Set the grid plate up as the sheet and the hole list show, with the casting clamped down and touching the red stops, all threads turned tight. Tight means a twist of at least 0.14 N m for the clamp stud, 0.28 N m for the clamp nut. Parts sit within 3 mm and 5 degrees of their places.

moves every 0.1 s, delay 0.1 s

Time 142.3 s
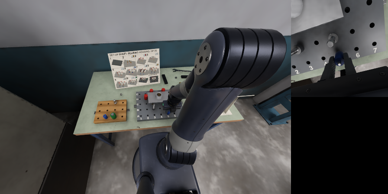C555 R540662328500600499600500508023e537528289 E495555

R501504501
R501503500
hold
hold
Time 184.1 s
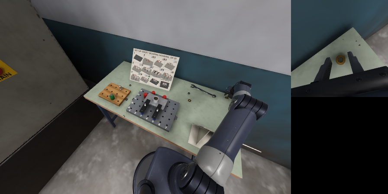C553 R681671382537587534567500426044e606590304 E528552

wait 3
R499499500
R498499500
hold
hold
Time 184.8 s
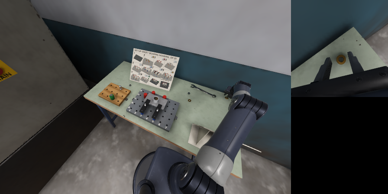C553 R681671382537587534567500426044e605590304 E528552

hold
R501503500
R501507500
R501509499
R501507500
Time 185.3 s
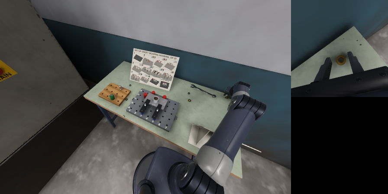C553 R681674382537587534567500426044e606591305 E528552

R500504500
hold
hold
hold
R500499499499500500460
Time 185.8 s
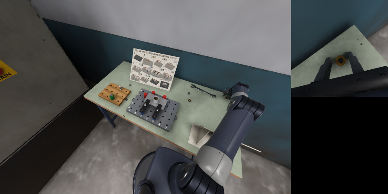C553 R681675383537587534567500426044e606593305 E528552

R500499499499500500460
R499499499500500500460
hold
hold
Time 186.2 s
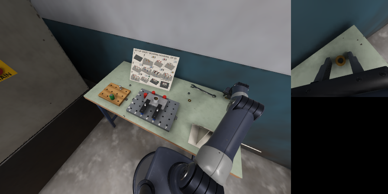C553 R681675383537587533567500426043e606593305 E528552

R500499499500500500461
hold
hold
R497495499
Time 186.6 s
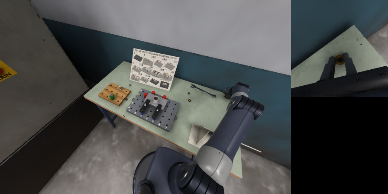C553 R682675382537587533567500426025e606593305 E528552

R492486497
R480481494500499500500
R464483490500498500500
R453487488500497500500
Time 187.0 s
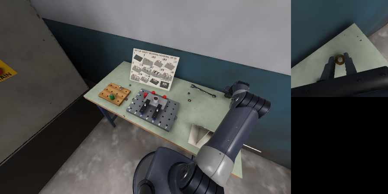C553 R675670381536587533568500426025e604586304 E528552

R450490486500497500500
R448491485500496500500
R448492485500496501500
R448492486499497501500
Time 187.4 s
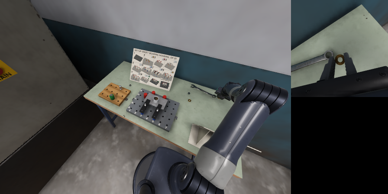C553 R653665375535586536572500430025e593566300 E528552

R449492486499497500500
R450492485500497500500
R449492485500497501500
R448492485500497501500
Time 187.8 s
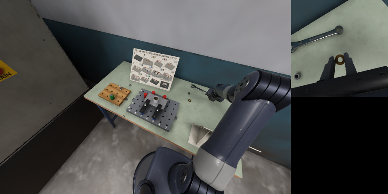C553 R631662369534587537575500433025e581553296 E528552

R448491486500497500500
R449491486500497500500
R450492486499497501500
R449492485499496501500
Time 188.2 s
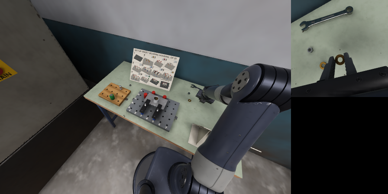C553 R608658363532587538578500437025e569544290 E528552

R449492485500496500500
R448492486500497500500
R449492486500497501500
R449492486500497501500
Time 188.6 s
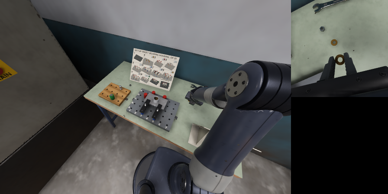C553 R586655357530587540581499441025e558537284 E528552

R449492485500497500500
R449492485500497500500
R450492486500497501500
R450492486500497501500
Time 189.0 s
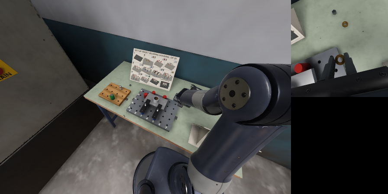C553 R563651351528587541583499445025e548533276 E528552

R449492486500496501500
R449492486499496501500
R449492485499497500500
R451493486500497500500
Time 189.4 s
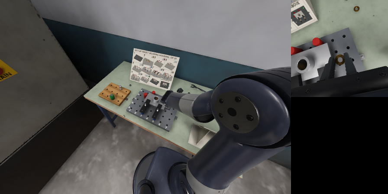C553 R541648345526587542586499449025e540531269 E528552

R453495488500497501500
R464501491500498501500
R479509494
R491510497
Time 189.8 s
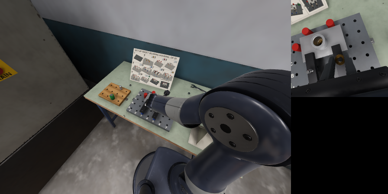C553 R523647340524587544588499452025e534530266 E528552

hold
R500501499500499501500
hold
R501499499500500500500
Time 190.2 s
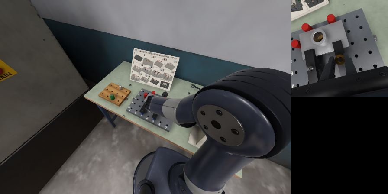C553 R521649340523587544588500453025e532531268 E528552

R501500499
R501501499
R501503499
R501504499
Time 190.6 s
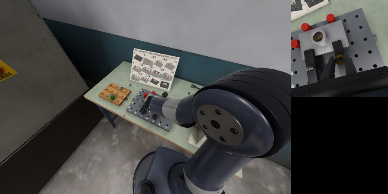C553 R521650340523587544588500453025e532531268 E528552

R501504499
R501504500
R500504500
R500504500
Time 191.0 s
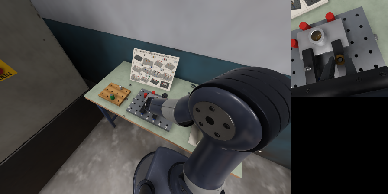C553 R521652340524587543588500453025e531532270 E528552

R501504500
R501504500
R501504500
R500504500
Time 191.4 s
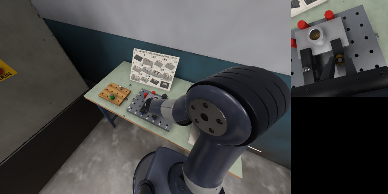C553 R521654340524587543588500453025e530533272 E528552

R501503500
hold
hold
R500500500500500500514
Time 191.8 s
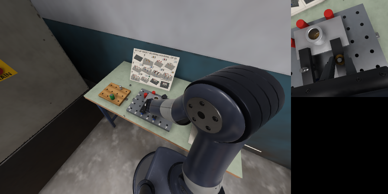C553 R521655340524587543588500453025e530533273 E528552

hold
R501500499
hold
R501497499
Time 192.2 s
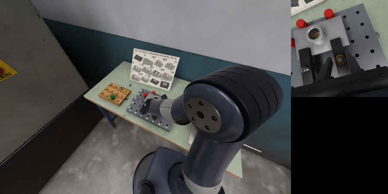C553 R521655340524587543588499453039e530533273 E528552

R501487499
R501476499
R501469499
R501467499
